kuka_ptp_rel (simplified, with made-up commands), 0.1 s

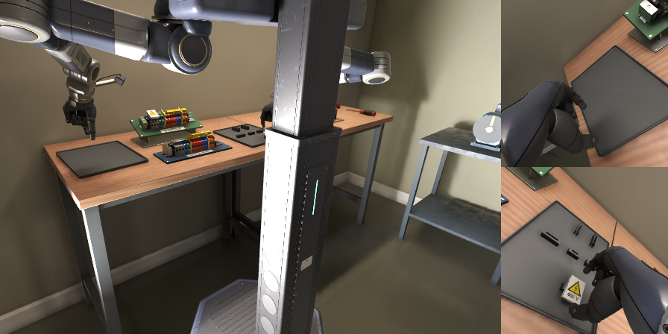R joints 106 78 -116 117 50 -36 26, 374 -363 875, 4 1 -100, 100 4 4, 37, tips 15 11 124, 15 82 125, 6 43 74, -10 40 66, -21 39 59. L joints 85 101 -111 112 66 -35 42, 445 356 949, 1 0 -100, -100 0 -1, 28, tips 15 -17 125, 15 -77 125, 6 -43 74, -10 -40 66, -21 -39 59. Torso joints 591. Base. Camera -579 570 1235, 70 -60 -39, -65 -76 3

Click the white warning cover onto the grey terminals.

R: PTP_REL {A1 -0.57, A2 0.00, A3 -1.23, A4 -0.86, A5 -1.19, A6 1.25, A7 1.02}
R: GRIP(37.4)
L: PTP_REL {A1 -0.01, A2 -0.17, A3 -0.11, A4 -0.03, A5 -0.26, A6 0.02, A7 0.09}
L: GRIP(28.4)
SET_torso({t1 1.0})
